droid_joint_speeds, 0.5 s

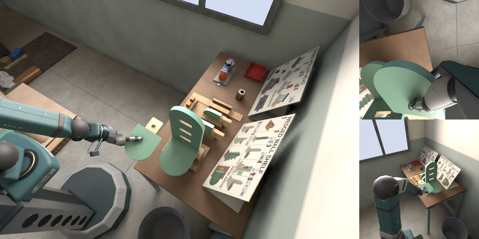R joints 45 7 137 -10 -164, 400 -378 202, 57 -81 -13, 9 22 -97, 12, tips 13 35 126, 21 61 128, 2 63 128. Torso joints 548. Base. Camera 239 -688 900, 42 27 -87, 52 -85 -2

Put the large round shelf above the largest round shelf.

[0.27, 0.44, -0.29, -0.35, -0.21, 1.00, 0.000, 0.000, 0.000, 0.000, 0.000, 0.000, 0.000, 0.000, 0.000, 0.000, 0.000, 0.000, 0.000]
